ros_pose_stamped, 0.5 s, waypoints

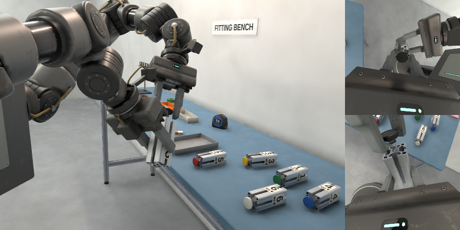R 467 202 194, 33 52 -79, 95 -17 28, 40. L 457 256 260, 11 -63 -77, -80 -52 30, 38. Camera 692 -336 419, -34 91 -26, 94 35 2
right_pose: {position: {x: 0.4673, y: 0.2020, z: 0.1938}, orientation: {x: -0.698, y: -0.638, z: -0.313, w: 0.088}}
right_gripper: {position: 0.0398}
left_pose: {position: {x: 0.4575, y: 0.2563, z: 0.2599}, orientation: {x: 0.847, y: -0.408, z: 0.199, w: 0.275}}
left_gripper: {position: 0.0379}

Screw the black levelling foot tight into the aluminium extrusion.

right_pose: {position: {x: 0.4676, y: 0.2021, z: 0.1944}, orientation: {x: -0.699, y: -0.637, z: -0.313, w: 0.088}}
right_gripper: {position: 0.0298}
left_pose: {position: {x: 0.4573, y: 0.2563, z: 0.2601}, orientation: {x: 0.931, y: 0.131, z: 0.010, w: 0.339}}
